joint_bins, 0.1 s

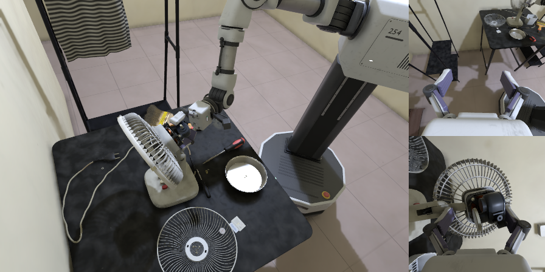R joints 120 51 97 -24 66 86, 645 -608 976, 93 -36 -6, -1 -20 98, 96. L joints 151 45 120 60 -24 40, 544 275 1061, 51 -69 -51, -81 -59 -2, 96. Torso joints 663. Camera 1068 -445 1533, -63 -12 -77, -30 95 10

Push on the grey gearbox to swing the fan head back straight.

128 128 128 128 128 128 255 128 128 128 128 128 128 255 128
